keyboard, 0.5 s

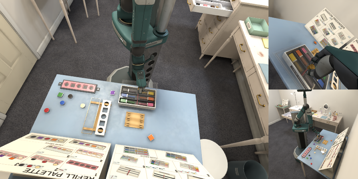R 98 719 394, 2 100 -1, 14 -1 -99, 15, tips 14 29 124, 21 59 126, 4 60 125. Base. Camera 1599, 8 88 47, 100 -9 0

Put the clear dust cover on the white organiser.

> a4 f7 s28 i1 e1 x14
